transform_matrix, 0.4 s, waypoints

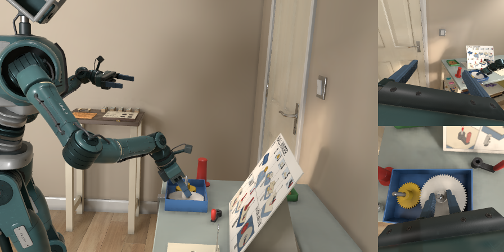R 543 -260 844, 55 -1 -83, -3 -100 -1, 27. L 421 307 1146, 83 -55 -7, -55 -81 -17, 110. Base. Camera 118 -1557 1363, 30 93 -21, 95 -30 5
right matrix: 0.832 -0.035 0.553 0.543 -0.032 -0.999 -0.015 -0.260 0.553 -0.005 -0.833 0.844; gripper: 0.027
left matrix: -0.038 -0.553 0.832 0.421 -0.183 -0.815 -0.550 0.307 0.982 -0.173 -0.070 1.146; gripper: 0.110
base: 0.000 0.000 0.000

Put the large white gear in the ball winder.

right matrix: 0.832 -0.035 0.553 0.543 -0.032 -0.999 -0.014 -0.260 0.553 -0.006 -0.833 0.833; gripper: 0.023
